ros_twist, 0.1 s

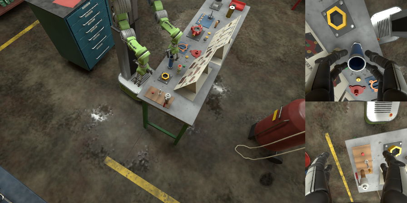R 434 -379 214, 0 0 -100, 0 100 0, 126, tips 18 -74 147, 18 74 147, -18 74 147, -18 -74 147. L 445 -16 136, 0 0 -100, -95 31 0, 41, tips 18 29 146, 18 -28 147, -18 -28 147, -18 29 147. Base. Camera 942 -933 1261, -28 38 -88, 77 64 3

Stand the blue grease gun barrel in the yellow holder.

right_twist: {linear: {x: 0.000, y: 0.000, z: 0.000}, angular: {x: 0.00, y: 0.00, z: 0.00}}
right_gripper: {position: 0.126}
right_thumb: {thumb_x: 0.000, thumb_y: 0.000, thumb_z: 0.000}
right_index: {index_x: 0.000, index_y: 0.000, index_z: 0.000}
right_middle: {middle_x: 0.000, middle_y: 0.000, middle_z: 0.000}
right_ring: {ring_x: 0.000, ring_y: 0.000, ring_z: 0.000}
left_twist: {linear: {x: -0.002, y: -0.003, z: -0.016}, angular: {x: 0.00, y: 0.00, z: 0.00}}
left_gripper: {position: 0.041}
left_thumb: {thumb_x: 0.000, thumb_y: 0.000, thumb_z: 0.000}
left_index: {index_x: 0.000, index_y: 0.000, index_z: 0.000}
left_middle: {middle_x: 0.000, middle_y: 0.000, middle_z: 0.000}
left_ring: {ring_x: 0.000, ring_y: 0.000, ring_z: 0.000}
cmd_vel: {linear: {x: 0.000, y: 0.000}, angular: {z: 0.00}}
